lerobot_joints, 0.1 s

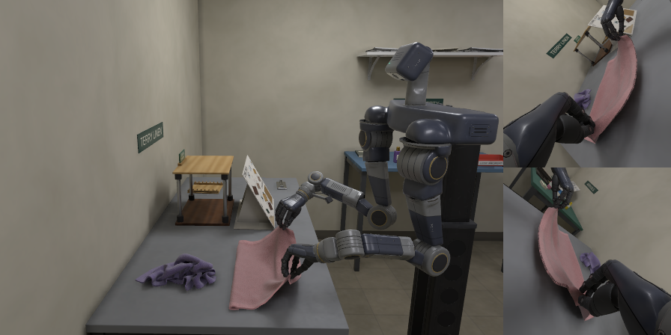R joints 81 -12 -46 111 48 -85 -88, 421 -195 912, 40 11 -91, 57 74 35, 2, tips 16 35 125, 22 53 126, 5 52 126, -13 48 122, -28 49 109. L joints 26 -9 -3 113 51 -74 -79, 423 177 913, 41 -11 -91, -57 75 -34, 0, tips 14 -42 125, 21 -48 125, 4 -54 127, -13 -47 121, -27 -49 109. Torso joints 649. Base. Camera 532 1223 1508, 1 -97 -24, -100 -1 0
{"right_j1.pos": 80.8, "right_j2.pos": -12.2, "right_j3.pos": -46.5, "right_j4.pos": 111.3, "right_j5.pos": 47.5, "right_j6.pos": -84.8, "right_j7.pos": -87.8, "right_grip.pos": 2, "right_thumb_x.pos": 16.2, "right_thumb_y.pos": 35.4, "right_thumb_z.pos": 124.7, "right_index_x.pos": 22.1, "right_index_y.pos": 52.6, "right_index_z.pos": 126.3, "right_middle_x.pos": 4.7, "right_middle_y.pos": 51.9, "right_middle_z.pos": 126.1, "right_ring_x.pos": -12.9, "right_ring_y.pos": 47.6, "right_ring_z.pos": 121.7, "right_little_x.pos": -27.8, "right_little_y.pos": 49.3, "right_little_z.pos": 109.3, "left_j1.pos": 25.7, "left_j2.pos": -9.3, "left_j3.pos": -3.1, "left_j4.pos": 112.7, "left_j5.pos": 51.0, "left_j6.pos": -73.7, "left_j7.pos": -79.3, "left_grip.pos": 0, "left_thumb_x.pos": 13.7, "left_thumb_y.pos": -41.6, "left_thumb_z.pos": 124.9, "left_index_x.pos": 21.0, "left_index_y.pos": -47.9, "left_index_z.pos": 124.8, "left_middle_x.pos": 3.8, "left_middle_y.pos": -53.8, "left_middle_z.pos": 126.6, "left_ring_x.pos": -12.7, "left_ring_y.pos": -47.0, "left_ring_z.pos": 121.5, "left_little_x.pos": -27.4, "left_little_y.pos": -48.6, "left_little_z.pos": 109.2, "t1.pos": 649.3, "forward.pos": 0.0, "left.pos": 0.0, "turn_left.pos": 0.0}

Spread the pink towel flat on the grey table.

{"right_j1.pos": 81.4, "right_j2.pos": -19.7, "right_j3.pos": -39.3, "right_j4.pos": 111.6, "right_j5.pos": 43.3, "right_j6.pos": -88.6, "right_j7.pos": -97.1, "right_grip.pos": 0, "right_thumb_x.pos": 17.0, "right_thumb_y.pos": 55.1, "right_thumb_z.pos": 116.9, "right_index_x.pos": 20.3, "right_index_y.pos": 38.8, "right_index_z.pos": 121.0, "right_middle_x.pos": 4.9, "right_middle_y.pos": 44.5, "right_middle_z.pos": 122.2, "right_ring_x.pos": -12.4, "right_ring_y.pos": 46.5, "right_ring_z.pos": 121.8, "right_little_x.pos": -27.7, "right_little_y.pos": 49.3, "right_little_z.pos": 109.3, "left_j1.pos": 26.5, "left_j2.pos": -15.5, "left_j3.pos": -1.2, "left_j4.pos": 112.6, "left_j5.pos": 51.6, "left_j6.pos": -73.3, "left_j7.pos": -84.6, "left_grip.pos": 0, "left_thumb_x.pos": 17.0, "left_thumb_y.pos": -62.4, "left_thumb_z.pos": 116.7, "left_index_x.pos": 19.7, "left_index_y.pos": -38.2, "left_index_z.pos": 121.0, "left_middle_x.pos": 3.9, "left_middle_y.pos": -45.4, "left_middle_z.pos": 122.9, "left_ring_x.pos": -12.7, "left_ring_y.pos": -46.8, "left_ring_z.pos": 121.4, "left_little_x.pos": -27.4, "left_little_y.pos": -48.5, "left_little_z.pos": 109.2, "t1.pos": 650.3, "forward.pos": 0.1, "left.pos": -0.1, "turn_left.pos": 0.0}
